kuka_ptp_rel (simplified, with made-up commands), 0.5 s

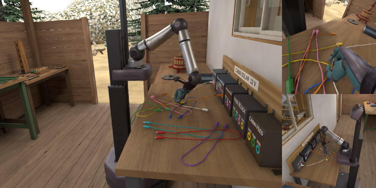R joints 15 62 -20 96 -147 -71 27, 339 -140 812, -33 -9 -94, -25 97 0, 7, tips 17 31 106, 18 63 108, 7 43 74, -10 40 66, -22 39 59. Torso joints 725. Base. Camera 321 -1429 1309, -16 93 -32, 99 15 -5

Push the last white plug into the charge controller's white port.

PTP_REL {A1 0.29, A2 1.67, A3 0.23, A4 -0.36, A5 0.54, A6 1.05, A7 -0.81}
SET_thumb({thumb_x 1.1, thumb_y -0.7, thumb_z 0.2})
